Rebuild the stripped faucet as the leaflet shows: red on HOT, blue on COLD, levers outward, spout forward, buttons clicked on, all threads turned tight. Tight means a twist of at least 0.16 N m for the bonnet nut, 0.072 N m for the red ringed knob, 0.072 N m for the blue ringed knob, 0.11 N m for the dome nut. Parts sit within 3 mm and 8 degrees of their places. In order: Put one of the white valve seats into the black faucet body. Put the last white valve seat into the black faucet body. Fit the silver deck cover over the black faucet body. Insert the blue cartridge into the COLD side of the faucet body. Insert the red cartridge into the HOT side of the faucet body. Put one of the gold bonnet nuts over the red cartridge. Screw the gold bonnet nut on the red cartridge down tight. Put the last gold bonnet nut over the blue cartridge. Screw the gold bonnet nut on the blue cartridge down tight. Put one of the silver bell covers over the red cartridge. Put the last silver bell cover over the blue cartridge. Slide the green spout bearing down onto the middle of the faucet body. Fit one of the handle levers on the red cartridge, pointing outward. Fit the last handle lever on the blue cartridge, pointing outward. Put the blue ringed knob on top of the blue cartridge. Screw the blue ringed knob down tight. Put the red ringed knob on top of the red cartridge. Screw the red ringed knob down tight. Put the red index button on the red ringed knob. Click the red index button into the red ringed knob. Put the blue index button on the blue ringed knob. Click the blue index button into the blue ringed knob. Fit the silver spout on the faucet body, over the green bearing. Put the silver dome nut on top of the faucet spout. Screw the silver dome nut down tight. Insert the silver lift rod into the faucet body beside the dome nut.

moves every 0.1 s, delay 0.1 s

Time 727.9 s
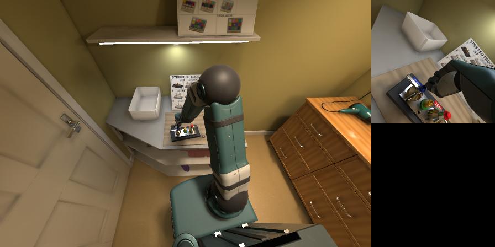C552 R491672381500600500466500594000t515546622i524549625m506547624e521545311 E488552

R538503535500510500500t500504497i498497499m499499499
R541503535501510500500t499496500i499501500m500502501
R543504533501510500500t499497500m500502501
R545503532500510500500
R547503530500510500500m500501501
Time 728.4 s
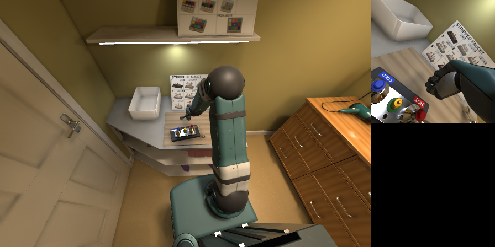C552 R510674398500600500483500599000t515542622i524550625m505549624e527550319 E488552

R548503527501510500500
R548503525501510500500i500499500
R549503523500509500500
R551503521500509499500t499501500
R552503520501509499500m500499500
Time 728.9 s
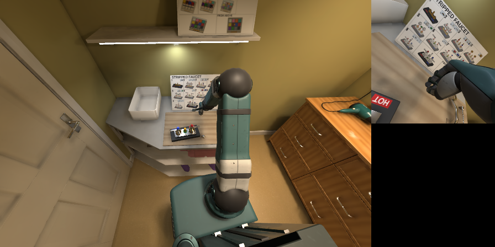C552 R534676412500600500501500600000t515542622i525550625m505550625e537556327 E488552

R552503517501509500500
R552503515500509500500i499499500
R553503513500509500500t499501500
R554504511500509500500
R552506509501508500500i499498499
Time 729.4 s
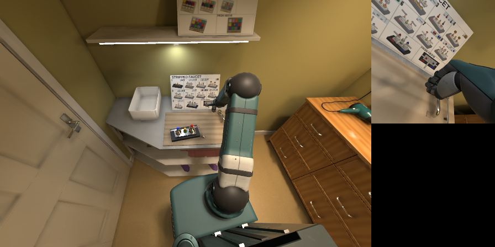C552 R560678421500600500518500598000t514542623i524550626m505550625e548562331 E488552

R547509507501507499500
R534512504500505500500m501499499
R519513501500503500500
R508509500
hold
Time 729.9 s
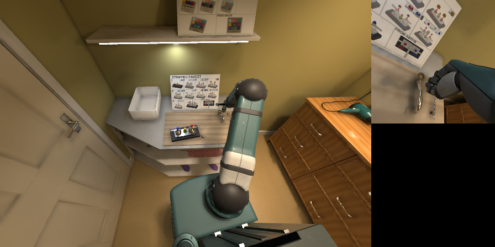C552 R580683424500600500529500596000t514542623i524550625m506550625e557570335 E488552

hold
hold
hold
R506507500500501500500
R512516500500502500500m499499500
R512523500500502500500
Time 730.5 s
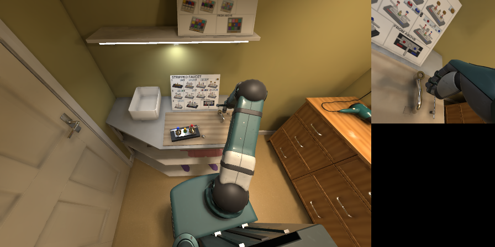C552 R582685424500600500530500596000t514542623i524550625m506550625e558570335 E488552

R507525499
R496519495
R486510493501498500500
R480504493500497500500
R477501495500496500500
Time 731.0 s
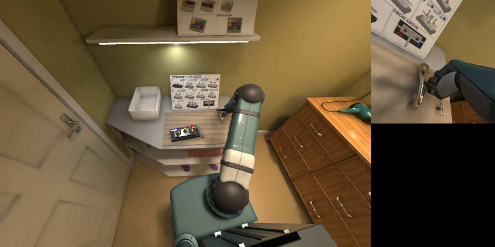C552 R581695422500600501530499595000t514542623i524550625m505550625e558575338 E488552

R476500499500496500500
R476500502500496500500
R476500507500496500500
R477500511500496500500
R479500514500496500500m501499499
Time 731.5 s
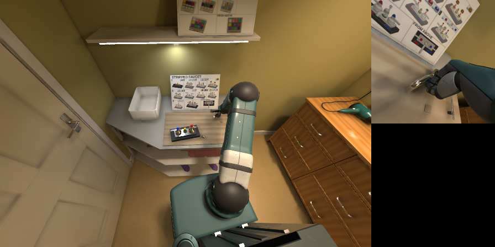C552 R570695422500600501523499597000t514542623i524550625m505550625e554575339 E488552

R482500516500496500500
R486500520500497500500
R489500522500498500500
R492500523500498500500
R494500523
